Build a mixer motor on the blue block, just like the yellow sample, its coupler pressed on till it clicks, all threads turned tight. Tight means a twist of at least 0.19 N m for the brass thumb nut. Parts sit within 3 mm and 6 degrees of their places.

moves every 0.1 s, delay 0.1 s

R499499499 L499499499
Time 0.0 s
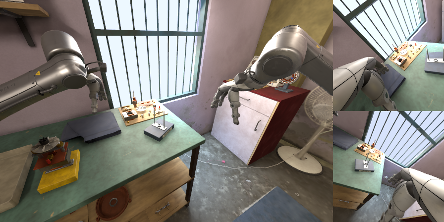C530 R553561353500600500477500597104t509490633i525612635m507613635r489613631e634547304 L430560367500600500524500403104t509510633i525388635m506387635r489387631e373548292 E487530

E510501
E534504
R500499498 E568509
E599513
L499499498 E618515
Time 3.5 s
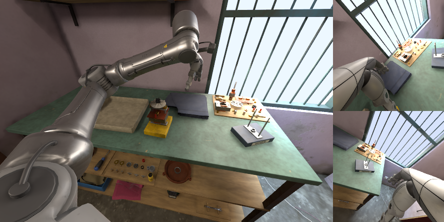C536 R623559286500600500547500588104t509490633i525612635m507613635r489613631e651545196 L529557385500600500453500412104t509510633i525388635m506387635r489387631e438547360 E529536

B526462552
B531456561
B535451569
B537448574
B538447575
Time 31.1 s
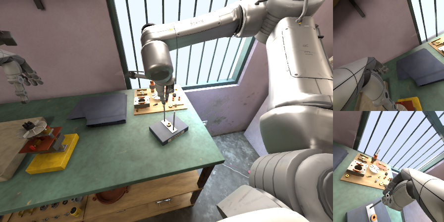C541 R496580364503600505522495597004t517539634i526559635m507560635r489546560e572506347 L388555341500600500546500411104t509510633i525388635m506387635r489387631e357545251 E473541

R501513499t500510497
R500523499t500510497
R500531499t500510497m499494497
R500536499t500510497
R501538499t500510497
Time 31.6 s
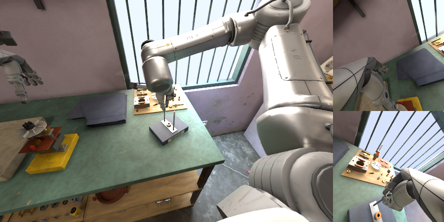C541 R496592364503600504522495597004t517539634i526559635m507559635r489546560e570511349 L388555342500600500546500411104t509510633i525388635m506387635r489387631e357545251 E473541

R501534499t500510497e488516509
R501526499501500501500t500510497
R500516498t500510497m500495498
R500507499t500510497
Rt500510497
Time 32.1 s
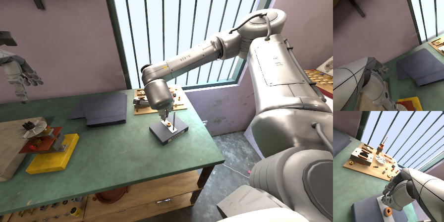C541 R496606364502600505522494597003t517540634i526559635m506559635r489546560e565518353 L388555341500600500546500411104t509510633i525388635m506387635r489387631e357545251 E473541

R501499499t500510497
Rt500510497
Rt500510497
Rt500510497
Rt500505499i499498500m500497499
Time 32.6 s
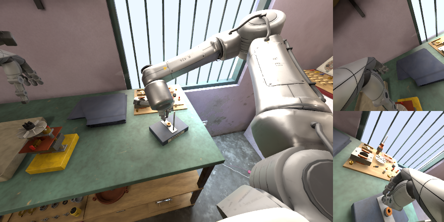C541 R497606364502600505522494597003t517540634i526559635m506559635r489546560e565519354 L388555341500600500546500411104t509510633i525388635m506387635r489387631e357545251 E473541

Rt500500499i500499500m500499500
Rt500499500i500500499m500501500
Ri500501500
Rt500499500i500502500m500501500
Rm500501500
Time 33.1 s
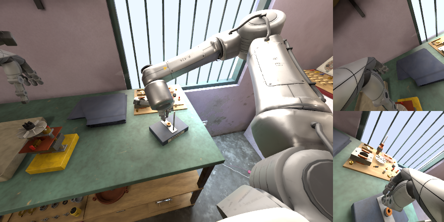C541 R497606364502600505522494597007t516537634i526561636m507561636r489546560e565518354 L388555341500600500546500411104t509510633i525388635m506387635r489387631e357545251 E473541

R500496499t499496500i500505500m500506500r500500501
R500490499t499495500i500506500m500507500r500498505
R500482499t499496500r500497507
R500474500t500499500r500497507
R497472507500501500500r500499506
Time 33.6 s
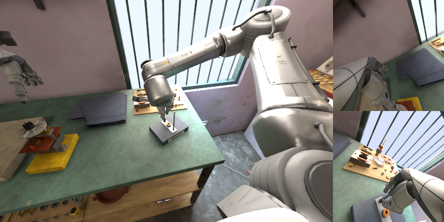C541 R496599364502600505522494597019t516533634i526567636m507568636r489543567e567515352 L388555341500600500546500411104t509510633i525388635m506387635r489387631e357545251 E473541

R492478516500503500500i499501500
R485488527499505500500
R480499537499507500500r500500501
R477506543500508500500
R476509544500508501500
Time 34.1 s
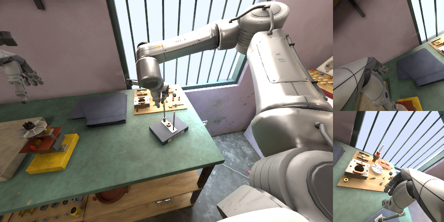C541 R488595380503600503532496595019t516533634i525568636m507568636r489543571e560516353 L388555342500600500546500411104t509510633i525388635m506387635r489387631e357545251 E473541

R476510544500508501500e467513508
R476510544501508501500
R476509544501508501500
R476510545501508501500
R476510545501508502500
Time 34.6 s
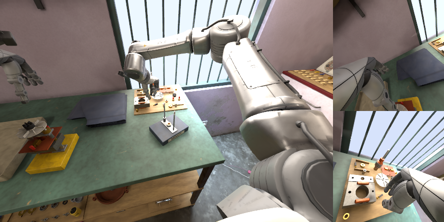C541 R476600401503600501545498589019t516533634i525568636m507568636r489543571e546522356 L388555341500600500546500411104t509510633i525388635m506387635r489387631e357545251 E473541

R476510545501508502500
R477509543502507501500
R479509539502506501500
R483507531502505501500
R490505520502504501500
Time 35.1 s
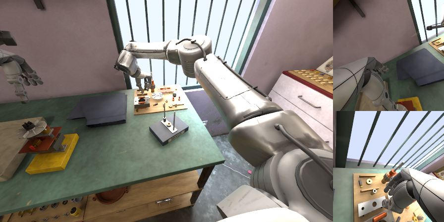C541 R464605423501600500556499583019t516533634i525568636m507568636r489543571e524534356 L388555341500600500546500411104t509510633i525388635m506387635r489387631e357545251 E473541

R495502510
hold
R500499500501500500500
hold
hold
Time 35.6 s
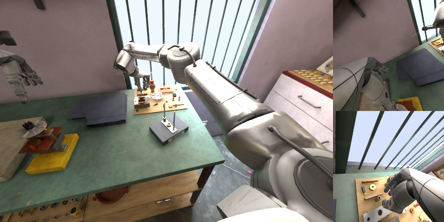C541 R461606428501600501558498581019t516533634i525568636m507568636r489543571e515539354 L388555341500600500546500411104t509510633i525388635m506387635r489387631e357545251 E473541

hold
hold
R502499499
hold
hold
R502499499
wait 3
R498503501
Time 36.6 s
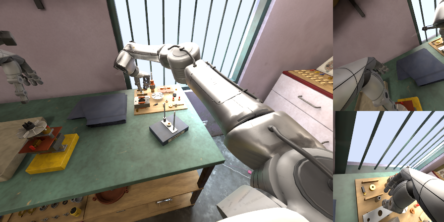C541 R461606428501600502558498581019t516533634i525568636m507568636r489543571e516538354 L388555341500600500546500411104t509510633i525388635m506387635r489387631e357545251 E473541

R496507503
R496513502
R497516501
R499515500
R501511499
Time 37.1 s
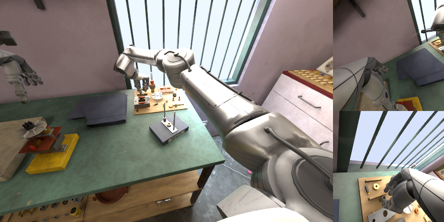C541 R459612430501600501558498581019t516533634i525568636m507568636r489543571e511544353 L388555341500600500546500411104t509510633i525388635m506387635r489387631e357545251 E473541

R502506498
hold
hold
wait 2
Rt500503500i500496500m500495499
Rt501504500i500495500m500494499
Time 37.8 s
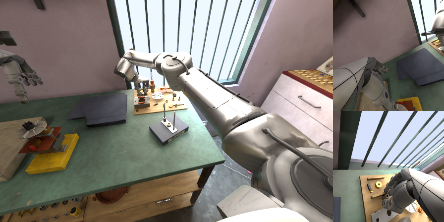C541 R459614429501600502558498581019t516533634i525568636m507568636r489543571e511545353 L388555341500600500546500411104t509510633i525388635m506387635r489387631e357545251 E473541

Rt501504500i500495500m500494500
Rt501504500i500494500m500495500
Ri500494500m500495500
Ri500494500m500497500
Ri500498499m500499499
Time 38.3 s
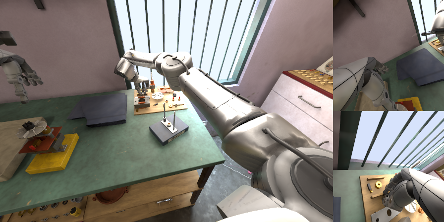C541 R459614430501600502558498581007t516537634i526560636m507561636r489543571e511545353 L388555341500600500546500411104t509510633i525388635m506387635r489387631e357545251 E473541

Rt501507498i499498498m500498498r500500499
Rt501511496i499497498m500496497r500500497
Rt501509497i499497499m500496498
R502496499t500507498r500500497
R502491499t500506499i499496499r500500497
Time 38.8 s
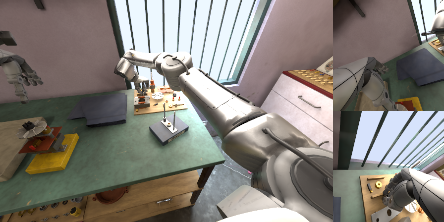C541 R459614429501600502558498581004t517539634i526560635m507560635r489543569e511545353 L388555341500600500546500411104t509510633i525388635m506387635r489387631e357545251 E473541

R502483497t500506498r500500497
R503475495
R508472488500499500500t500508498r500501497
R513474478500497500500t500508498r500501497
R520477468500495500500t500508497i499496498r500501497
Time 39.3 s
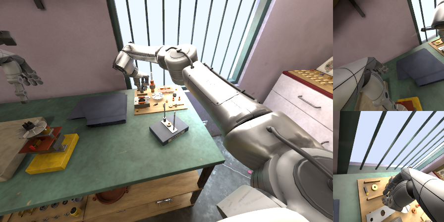C541 R461604426501600502557498582005t517539634i525559636m507560635r489544564e520535355 L388555341500600500546500411104t509510633i525388635m506387635r489387631e357545251 E473541

R525478461499494500500t501509497i499495498m500495498r500501498
R528479456499494500500t501510497
R528480455499494499500t501510497r500502499
R527480455499494499500t500510497
R527480455499494499500t500510497r500501499
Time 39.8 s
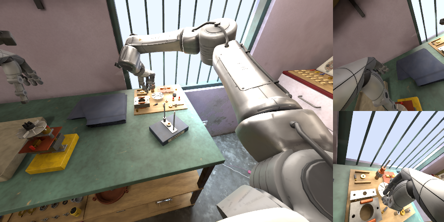C541 R472594408500600504549497587004t517539634i526559635m507560635r489545561e540522356 L388555341500600500546500411104t509510633i525388635m506387635r489387631e357545251 E473541

R527481455498494499500t500510497
R527480455498494499500t500510497
R527480455499494499500t500510497
R527480454499494499500t500509497
R527480454499494499500t500509497
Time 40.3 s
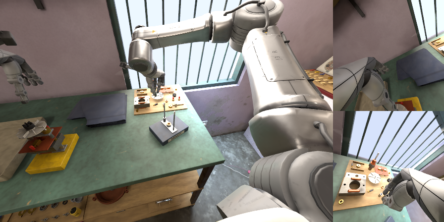C541 R486584384500600504539496592004t517539634i526559635m507560635r489546560e560512352 L388555341500600500546500411104t509510633i525388635m506387635r489387631e357545251 E473541

R527480455499494499500t500509497
R526480455499494499500t500510497e527487486
R526480455499494499500t500510497e526486484
R525483458499495499500t500510497e524489485
R521488464499496499500t500509497m499494498
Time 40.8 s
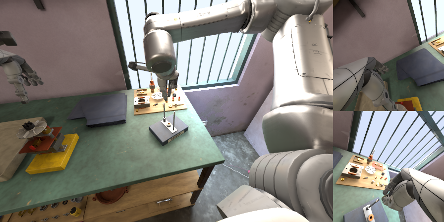C541 R502573359500600505527495596004t517539634i526559635m507560635r489546560e579503342 L388555341500600500546500411104t509510633i525388635m506387635r489387631e357545251 E473541

R515497474499497499500t500509497
R509509484499498499500t500509497
R504515492t500510497
R502514496t500510497
R501510498499500500500t500510497
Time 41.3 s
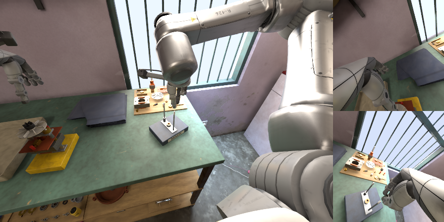C541 R507574350500600505523495597004t517539634i526559635m506560635r489546560e582503341 L388555342500600500546500411104t509510633i525388635m506387635r489387631e356545251 E473541

Rt500510497
R500501499t500509497
Rt500509497
Rt500509497
Rt500510497
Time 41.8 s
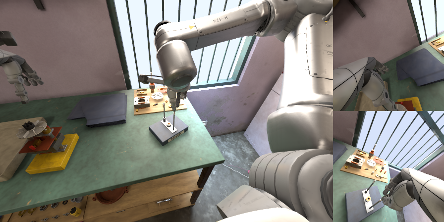C541 R507578349501600504523496597004t517539634i526559635m506560635r489546560e582505342 L388555342500600500546500411104t509510633i525388635m506387635r489387631e357545251 E473541

Rt500510497
Rt500510497
Rt500509497m500495497
Rt500509497
Rt500509497
R500499499t500510497
Rt500510497
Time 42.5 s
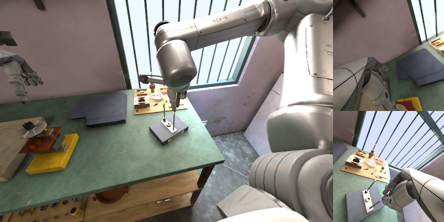C541 R507577349501600504523496597004t517539634i526559635m507560635r489546560e582505342 L388555342500600500546500411104t509510633i525388635m506387635r489387631e357545251 E473541

Rt500510497
R500499499t500510497
Rt500510497
Rt500510497
R500500499501499501500t500510497
R501500499t500510497
R501501499t500510497
R501503499t500510497
R500504499t500510497
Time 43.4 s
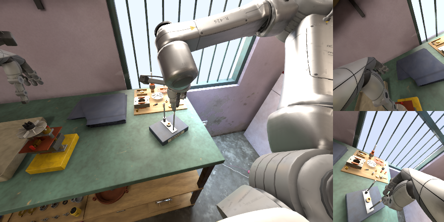C541 R507578349500600505522496597004t517539634i526559635m507560635r489546560e582505342 L388555342500600500546500411104t509510633i525388635m506387635r489387631e356545251 E473541

R500503499t500510497
R500503499t500510497
R501502499t500510497
R501501499t500510497
Rt500510497
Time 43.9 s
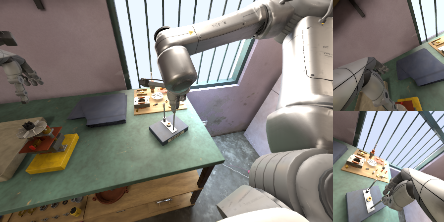C541 R507580349500600505522496597004t517539634i526559635m507560635r489546560e582506343 L388555342500600500546500411104t509510633i525388635m506387635r489387631e357545251 E473541

Rt500510497
Rt500510497
R500500499t499510497
R500508499t499510497
R500518499t499510497
R500528499t499510497e489510510
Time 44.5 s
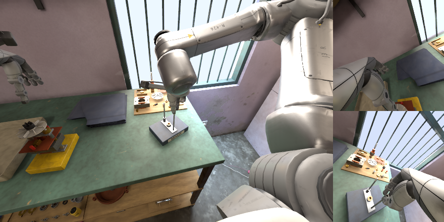C541 R507584350500600504522496597004t517539634i526559635m507560635r489546560e580508345 L388555342500600500546500411104t509510633i525388635m506387635r489387631e356545251 E473541

R500535499t499510497
R500538499t499510497
R500537499t499510497
R501530499t499510497
R501522499501500501500t499510497
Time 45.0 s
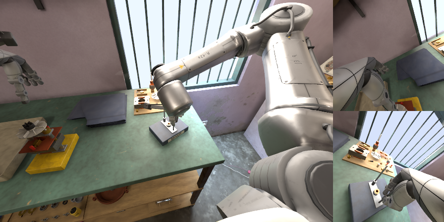C541 R507603349500600504522496597004t517539634i526559635m507560635r489546560e574517351 L388556342500600500546500411104t509510633i525388635m506387635r489387631e357545251 E473541

R500511499t499510496m500496498
R500504499t499510496
Rt499510496
Rt499510497
R500499499t499510497
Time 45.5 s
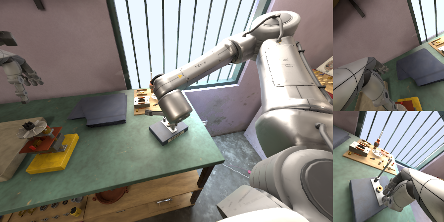C541 R507606350499600505522495597004t517539633i526559635m507560635r489546560e573519352 L388555342500600500546500411104t509510633i525388635m506387635r489387631e356545251 E473541

Rt499510497
Rt499508498i499497499m500497499
Rt500502500i500499500m500499500
R500499499500501500500t500499500i500501500m500501500
hold
R500499499500500500500t500499499
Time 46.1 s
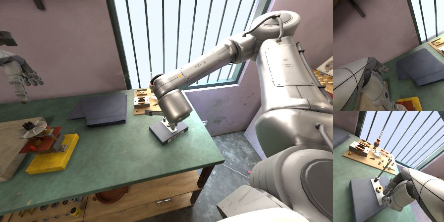C541 R507606349499600505523495597007t516538634i526560636m507561635r489546560e572519352 L388555342500600500546500411104t509510633i525388635m506387635r489387631e357545251 E473541

Ri500501500m500501500
R501498499t500497500i500503500m500503500
R501493499t499493501i500510500m500509500r500499503
R500487499t498490501i500512500m500512500r500499506
R499478500t498488500i500513500m500512500r500499506
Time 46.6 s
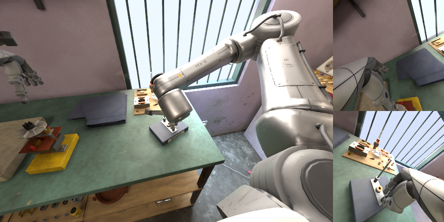C541 R507605349499600505523495597018t516532634i526567635m507568635r489546562e574518351 L388555341500600500546500411104t509510633i525388635m506387635r489387631e357545251 E473541

R498471502500499500500t498488500i500512500m500511500r500499506e508482490
R493472510500497500500t498488500i500511500m500510500r500499505
R486478519500495499500t498489500i500511500m500511500r500499504
R478487530499494499500t498489500i500511500m500511500
R472494537499492500500t498489500i500511500m500511500
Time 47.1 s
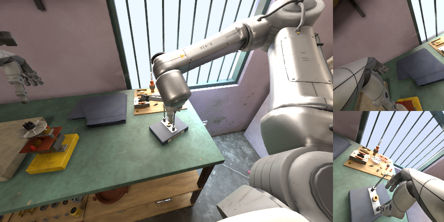C541 R504593354499600505518495598052t513516634i526584635m507584635r489544570e576511348 L388555342500600500546500411104t509510633i525388635m506387635r489387631e356545251 E473541

R470498541500491501500t498489500i500511500m500511500
R470500541500491501500t499494500i500507500m500507500
R470500541500490500500e483507508
R469500541500490500500t500501500e481507508
R469500542501491501500e479508508
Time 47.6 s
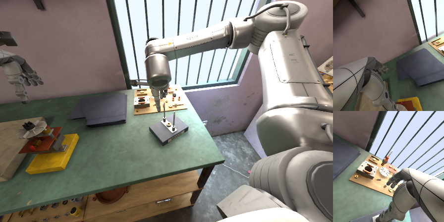C541 R486592377500600502501498600079t511503634i526598636m507598635r489544571e568515351 L388556341500600500546500411104t509510633i525388635m506387635r489387631e357545251 E473541

R469501542501491501500
R470501541501491501500
R471503539500491501500
R475507534500492501500
R481513526501494501500
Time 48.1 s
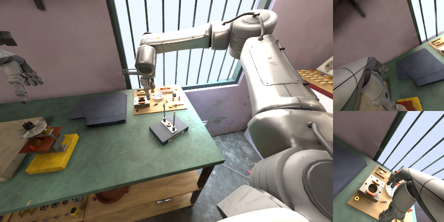C541 R472592397501600501486499599078t511504634i526598636m507598635r489544571e559519355 L388555341500600500546500411104t509510633i525388635m506387635r489387631e357545251 E473541

R488520515502496501500
R494525506
R499522501
R500516499
R501509499
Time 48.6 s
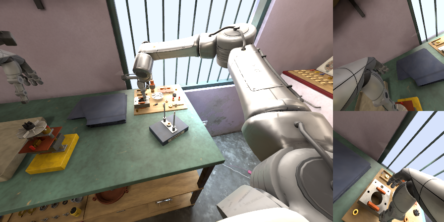C541 R466603405500600502480498598078t511504634i526598636m507598635r489544571e552527358 L388555341500600500546500411104t509510633i525388635m506387635r489387631e357545251 E473541

hold
hold
hold
hold
R497501498
R493503497
